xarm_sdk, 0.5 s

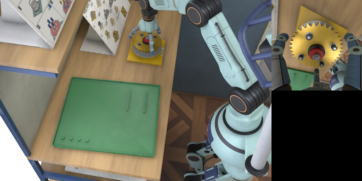R 425 -381 82, 0 0 -100, -99 11 0, 142, tips 0 -88 143, 75 44 144, -76 43 144. Base. Camera 290 795 1255, 9 -59 -81, -98 -17 1
arm.set_servo_cartesian([424.7, -380.6, 82.4, 179.9, -0.1, -96.2])
arm.set_gripper_position(850)
arm.move_thumb(0.0, -87.7, 143.3)
arm.move_index(75.3, 43.8, 144.0)
arm.move_middle(-75.7, 43.2, 143.6)
base.move(0.0, 0.0, 0.0)

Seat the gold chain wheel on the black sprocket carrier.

arm.set_servo_cartesian([424.7, -380.6, 78.4, 179.9, -0.1, -96.2])
arm.move_thumb(0.0, -80.9, 147.3)
arm.move_index(71.8, 41.8, 146.4)
arm.move_middle(-72.0, 41.4, 146.5)
base.move(0.0, 0.1, 0.0)
